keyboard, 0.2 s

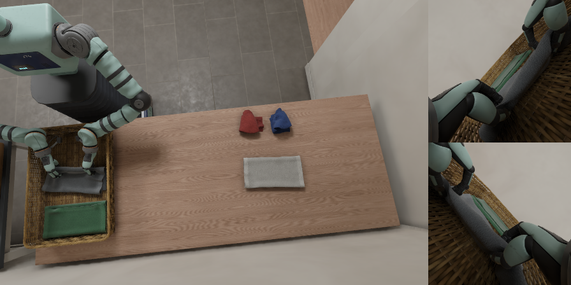R -773 1148 79, 11 92 -38, 24 -39 -89, 5, tips 13 31 104, 17 48 104, 4 49 104. L -615 1149 93, -5 92 -39, 11 39 91, 5, tips 17 -31 104, 17 -49 104, 3 -49 103. Base. Camera 1186, -1 98 20, 100 1 0

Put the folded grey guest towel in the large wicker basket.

R> a1 f4 w1 x5 L> a1 f3 w4 x5
